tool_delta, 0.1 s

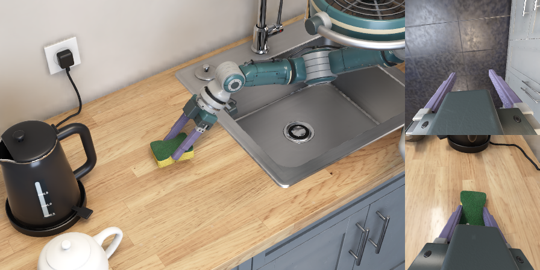R -94 1126 1067, -61 75 -25, -38 0 93, 47. L 392 1154 482, 0 100 0, -54 0 84, 80. Camera 2061, -1 71 70, 100 2 0

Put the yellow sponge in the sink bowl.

R500502505500499500499 L500500500
